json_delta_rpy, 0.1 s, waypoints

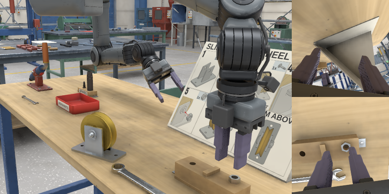R 537 -608 90, 1 9 -100, 76 -65 -5, 32. L 387 -111 87, 56 -58 -59, 83 34 45, 70. Base. Camera 458 -1193 355, -14 96 -25, 99 15 1

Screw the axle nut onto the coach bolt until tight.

{"right": {"position": {"x": 9.5, "y": -4.2, "z": -3.0}, "rotation": {"roll": -4.7, "pitch": 0.8, "yaw": 0.9}}, "left": {"position": {"x": 0.0, "y": -0.5, "z": -0.3}, "rotation": {"roll": 0.2, "pitch": 0.0, "yaw": -0.2}}, "base": {"forward": 0.0, "left": 0.0, "turn_left": -0.1}}
